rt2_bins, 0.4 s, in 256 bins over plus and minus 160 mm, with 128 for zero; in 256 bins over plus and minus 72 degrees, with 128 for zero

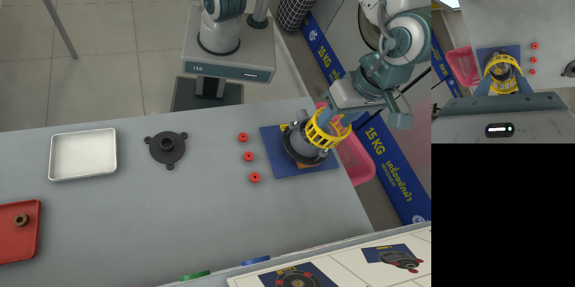R 535 249 1030, 0 1 -100, 26 -97 -1, 53. Camera 844 -38 1463, -46 7 -88, -6 99 11

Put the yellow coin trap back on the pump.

0 106 136 102 128 128 128 123
